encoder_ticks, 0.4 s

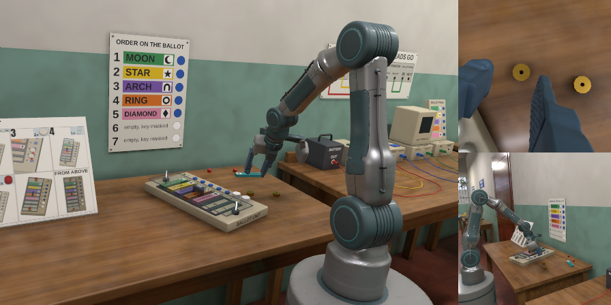R joints -2 9 126 -14 20 -146, 538 -4 103, 44 -7 -89, -33 -94 -9, 41. Torso joints 37. Base. Camera -601 685 551, 86 -42 -28, -41 -91 10
2028,2147,3476,1891,2274,388,41,37,0,0,2048

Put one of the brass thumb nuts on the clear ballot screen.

2147,2303,3275,2004,2594,372,41,37,0,0,2048
